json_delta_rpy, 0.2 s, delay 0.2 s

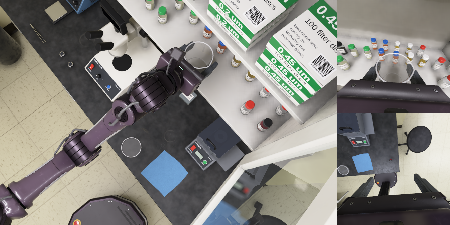R 540 -226 366, 0 0 -100, 0 -100 0, 110. L 772 188 647, 88 10 -46, 11 -99 0, 72. Camera 489 -17 1400, 16 18 -97, 77 -64 0

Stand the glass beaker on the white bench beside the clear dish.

{"left": {"position": {"x": -38.4, "y": -0.7, "z": 0.0}, "grip": 0.60}}
